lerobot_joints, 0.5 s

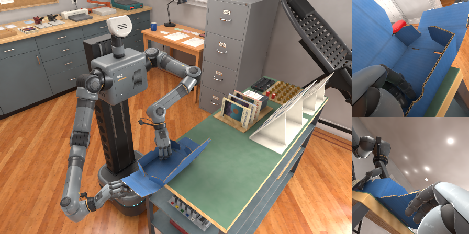R joints 15 32 32 52 120 -105 -94, 504 -384 831, 40 82 -41, 17 37 91, 45, tips 17 16 123, 26 77 125, 6 77 125, -15 78 121. L joints 78 30 -88 108 43 -66 80, 494 -135 880, -5 2 -100, -89 45 5, 41, tips 17 -18 123, 26 -78 124, 6 -73 124, -15 -71 121. Torso joints 621. Base. Camera 1149 -772 1786, -53 61 -59, 75 67 1
{"right_j1.pos": 14.7, "right_j2.pos": 32.1, "right_j3.pos": 31.9, "right_j4.pos": 52.1, "right_j5.pos": 120.3, "right_j6.pos": -104.5, "right_j7.pos": -93.9, "right_grip.pos": 46, "right_thumb_x.pos": 16.7, "right_thumb_y.pos": 16.1, "right_thumb_z.pos": 123.3, "right_index_x.pos": 26.3, "right_index_y.pos": 77.4, "right_index_z.pos": 124.6, "right_middle_x.pos": 5.6, "right_middle_y.pos": 77.0, "right_middle_z.pos": 124.5, "right_ring_x.pos": -15.3, "right_ring_y.pos": 77.7, "right_ring_z.pos": 121.0, "left_j1.pos": 77.9, "left_j2.pos": 29.6, "left_j3.pos": -87.8, "left_j4.pos": 108.2, "left_j5.pos": 42.6, "left_j6.pos": -66.2, "left_j7.pos": 80.4, "left_grip.pos": 42, "left_thumb_x.pos": 17.4, "left_thumb_y.pos": -18.4, "left_thumb_z.pos": 123.4, "left_index_x.pos": 26.4, "left_index_y.pos": -78.0, "left_index_z.pos": 124.2, "left_middle_x.pos": 5.6, "left_middle_y.pos": -73.0, "left_middle_z.pos": 124.3, "left_ring_x.pos": -14.7, "left_ring_y.pos": -71.1, "left_ring_z.pos": 121.4, "t1.pos": 620.8, "forward.pos": 0.0, "left.pos": 0.0, "turn_left.pos": 0.0}

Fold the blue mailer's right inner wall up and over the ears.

{"right_j1.pos": 14.1, "right_j2.pos": 33.1, "right_j3.pos": 28.8, "right_j4.pos": 66.0, "right_j5.pos": 125.5, "right_j6.pos": -103.4, "right_j7.pos": -81.0, "right_grip.pos": 47, "right_thumb_x.pos": 16.6, "right_thumb_y.pos": 16.5, "right_thumb_z.pos": 123.0, "right_index_x.pos": 26.2, "right_index_y.pos": 77.2, "right_index_z.pos": 124.3, "right_middle_x.pos": 5.6, "right_middle_y.pos": 77.5, "right_middle_z.pos": 124.5, "right_ring_x.pos": -15.5, "right_ring_y.pos": 78.5, "right_ring_z.pos": 121.0, "left_j1.pos": 77.6, "left_j2.pos": 28.8, "left_j3.pos": -88.6, "left_j4.pos": 106.6, "left_j5.pos": 44.5, "left_j6.pos": -66.2, "left_j7.pos": 79.2, "left_grip.pos": 42, "left_thumb_x.pos": 17.1, "left_thumb_y.pos": -18.9, "left_thumb_z.pos": 123.4, "left_index_x.pos": 26.4, "left_index_y.pos": -77.3, "left_index_z.pos": 124.7, "left_middle_x.pos": 5.6, "left_middle_y.pos": -73.8, "left_middle_z.pos": 124.8, "left_ring_x.pos": -15.0, "left_ring_y.pos": -71.0, "left_ring_z.pos": 121.4, "t1.pos": 620.8, "forward.pos": 0.0, "left.pos": 0.0, "turn_left.pos": 0.0}
